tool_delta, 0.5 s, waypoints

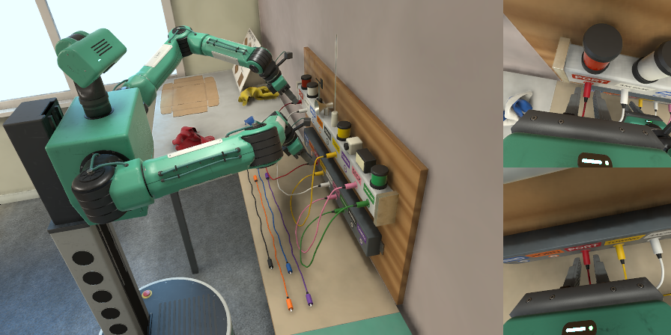R 135 797 1197, 57 82 9, 16 0 -99, 24. L 100 628 1373, 56 82 10, 17 0 -99, 24. Base. Camera 913, -6 56 83, 99 10 0

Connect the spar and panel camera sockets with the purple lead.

R455564439482500527500 L447505470515500478500
